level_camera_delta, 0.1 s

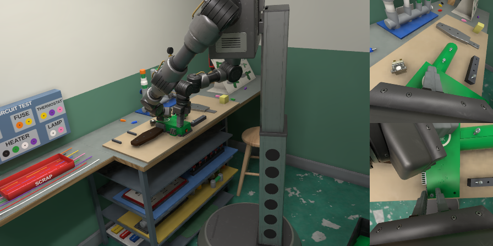R -84 718 1578, -18 98 11, 48 -1 87, 22. L -165 718 1696, 19 60 78, 97 1 -24, 0. Base. Camera 797, -3 41 91, 100 8 0

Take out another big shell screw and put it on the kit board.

R500502502499500500500 L501509498497500500500 B500500500
